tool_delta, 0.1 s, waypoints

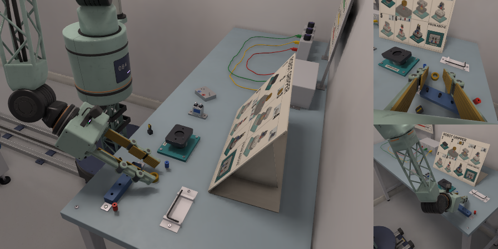R -96 587 552, 81 57 -10, -13 1 -99, 52. Camera 629, 1 61 79, 100 -2 0

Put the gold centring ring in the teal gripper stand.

R496500509500500498500
